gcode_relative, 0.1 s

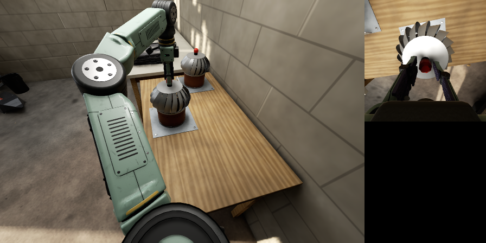R 849 -10 1022, 0 0 -100, -100 4 0, 38. Base. Head -6 45. Camera 237 -8 1350, 70 -7 -71, -10 -99 0

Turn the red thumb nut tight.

G91 G1 X0.0 Y-0.4 Z-0.1 A0.0 B0.0 C-2.0 S0.3
